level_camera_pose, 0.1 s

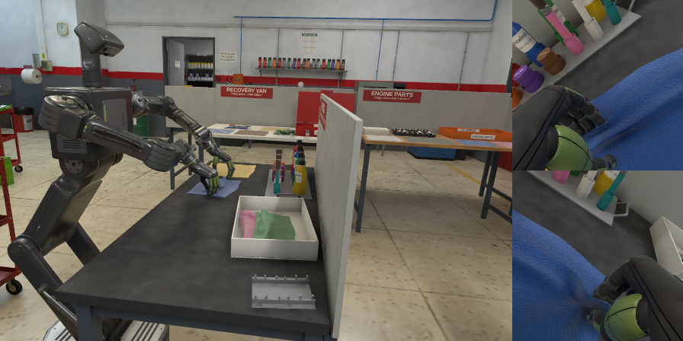R -175 465 1397, 11 99 8, 98 -9 -16, 1, tips 15 41 123, 19 58 126, 4 56 125, -12 50 122, -27 52 110. L -145 451 1594, 3 99 -10, -99 5 16, 39, tips 15 -20 125, 21 -73 125, 4 -74 125, -13 -74 122, -28 -76 109. Base. Camera 481, 1 25 97, 100 -4 0
R456616599511599508598491484001t500500500i500500500m500500500r500500500l500500500 L464613649503599490401505516039t500500500i500500500m500500500r500500500l500500500 B500500500

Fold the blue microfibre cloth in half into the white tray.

R456618599510599507598491484000t503526488i501480492m501492497 L465613648503599490401505516051t500507500i500493500m500494500r500493500l500494500
